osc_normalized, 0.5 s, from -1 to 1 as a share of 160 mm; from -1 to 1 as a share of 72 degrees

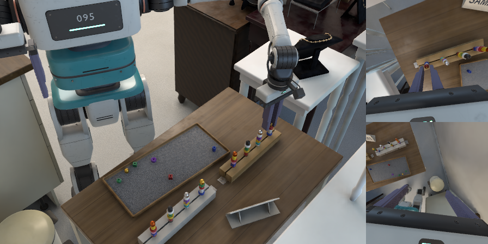R 426 -200 384, 0 0 -100, 0 -100 0, 128. L 415 487 73, 0 0 -100, 30 -95 0, 20. Camera 1153 -35 966, -66 21 -72, 30 95 0

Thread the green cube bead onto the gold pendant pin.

[0.000, 0.000, 0.000, 0.000, 0.000, 0.000, -1.00, -0.008, -0.243, 0.287, 0.000, 0.000, 0.000, 0.59]
